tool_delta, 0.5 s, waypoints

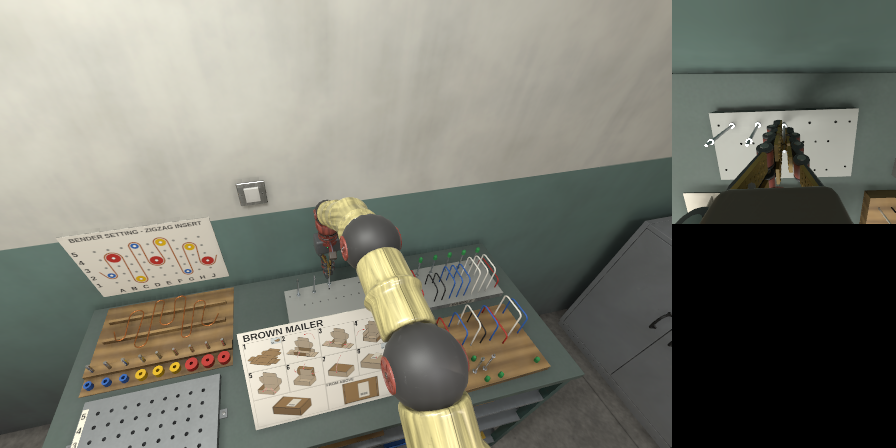R -25 918 758, 0 100 -1, 97 0 26, 4. Base. Camera 1897, 0 67 74, 100 0 0

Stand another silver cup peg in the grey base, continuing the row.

R496500510500500500496 B500500500
